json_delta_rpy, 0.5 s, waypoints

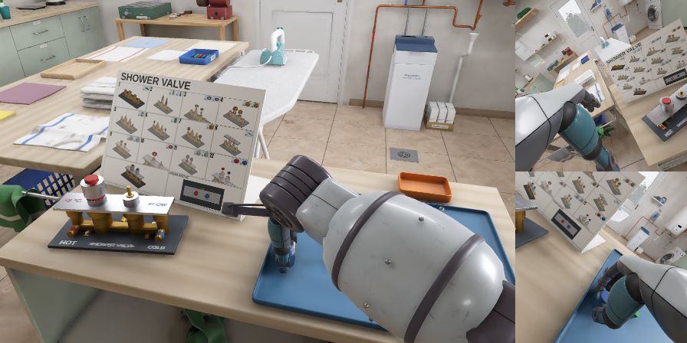R 721 -266 26, 0 0 -100, 100 8 0, 32, tips 21 31 153, 34 83 155, 9 84 155. L 673 349 314, 0 0 -100, -100 0 0, 119, tips 21 14 152, 30 -130 154, 6 -130 154. Camera 165 -341 547, 84 19 -51, 22 -98 -1

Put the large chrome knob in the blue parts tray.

{"right": {"position": {"x": -0.5, "y": 2.0, "z": 29.8}, "grip": 0.41, "thumb": {"thumb_x": -0.1, "thumb_y": -7.9, "thumb_z": 0.0}, "index": {"index_x": 0.0, "index_y": 10.8, "index_z": 0.0}, "middle": {"middle_x": 0.0, "middle_y": 8.9, "middle_z": 0.0}}}
